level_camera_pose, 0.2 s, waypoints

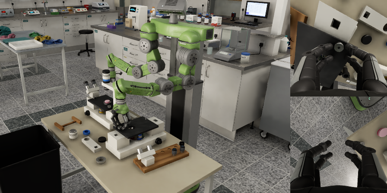R -272 878 2273, 0 100 0, 5 0 -100, 35, tips 18 -26 146, 18 25 147, -18 25 147, -18 -26 147. L -131 823 1483, 0 100 0, -88 0 48, 30, tips 19 23 146, 18 -23 147, -18 -23 146, -18 23 146. Base. Camera 976, 1 39 92, 100 -2 0
R432720818500600500505500400035t500500500i500500500m500500500r500500500 L467706621500600500412500548030t500500500i500500500m500500500r500500500 B500500500

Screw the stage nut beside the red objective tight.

R432719818501600500505500400034t500500501 L466706621500600500400500506027t500498500i500503500m500503500r500498500 B500501500
